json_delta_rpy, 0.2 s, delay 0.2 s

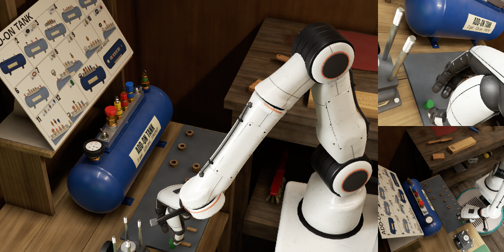R 463 103 71, 0 0 -100, 60 -80 0, 29, tips 22 42 176, 34 91 178, 9 92 177, -14 57 94, -31 55 85. Base. Camera 187 1088 1263, 18 -76 -63, -97 -24 1

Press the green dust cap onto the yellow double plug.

{"arm": {"position": {"x": 0.5, "y": -1.1, "z": -13.8}}}
